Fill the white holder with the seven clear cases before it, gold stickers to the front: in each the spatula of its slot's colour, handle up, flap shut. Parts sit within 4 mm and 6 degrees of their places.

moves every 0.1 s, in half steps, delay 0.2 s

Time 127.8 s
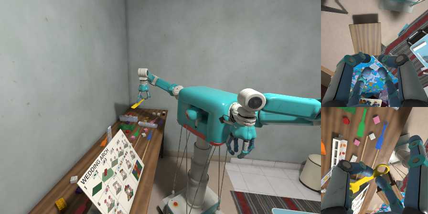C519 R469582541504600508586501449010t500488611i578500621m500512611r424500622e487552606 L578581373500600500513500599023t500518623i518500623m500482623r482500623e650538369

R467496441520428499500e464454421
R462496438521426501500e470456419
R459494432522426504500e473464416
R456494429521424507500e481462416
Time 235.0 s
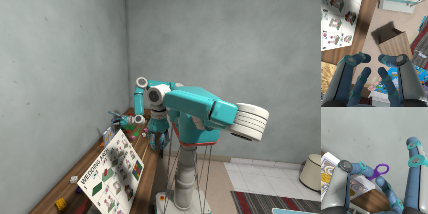C519 R414616502402515511511500599010t500488611i575500622m500512611r406500610e464551543 L500581383500600500553500585023t500518623i518500623m500482623r482500623e564538350

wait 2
Rt500504497m500494496r499500499
Rt500500501m500499500r501500500
Rt500498500m500502500r500500501
Rt500497500m500503500
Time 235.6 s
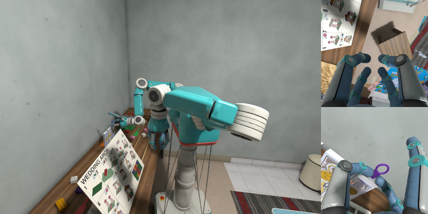C519 R414617502402516511511500599010t500488611i575500622m500512611r406500610e463553543 L500581383500600500553500585023t500518623i518500623m500482623r482500623e564538350

Rt500496499m500505500
Ri504500498
Rt500498500
Ri511500494r498500499
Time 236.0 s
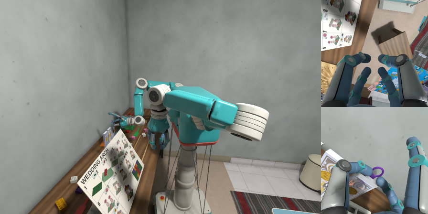C519 R414617502402516511511500599015t500486611i575500622m500514611r407500611e463553543 L500581383500600500553500585023t500518623i518500623m500482623r482500623e564538350

R502498501498500494500i512500493r498500498
R506496500497500482500i511500493r498500498
R508494500496500472500i511500492
R510494499497502468500i509500493
